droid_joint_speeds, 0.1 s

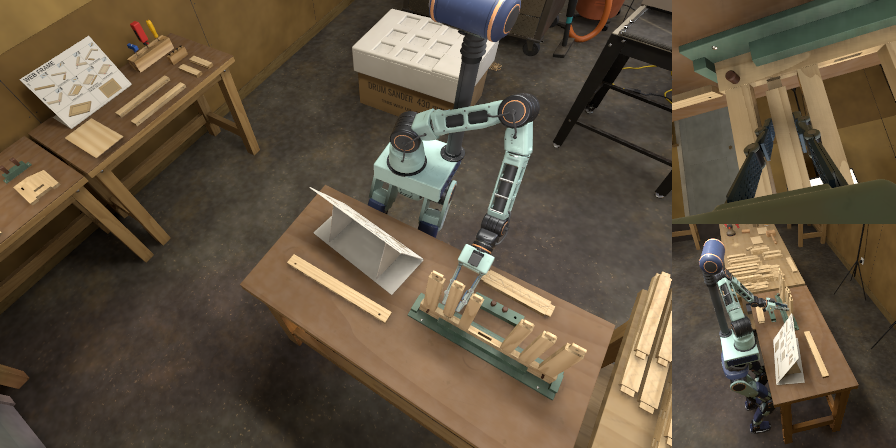R joints -101 56 -36 119 -87 35 168, 426 365 153, 91 -5 -42, 5 100 0, 33. Torso joints 364. Base. Camera 956 412 1353, -42 -37 -83, -53 84 -11

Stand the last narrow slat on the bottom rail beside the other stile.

[0.01, 0.06, 0.02, -0.02, -0.02, -0.01, 0.07, 1.00, 0.000, 0.000, 0.000, 0.00]
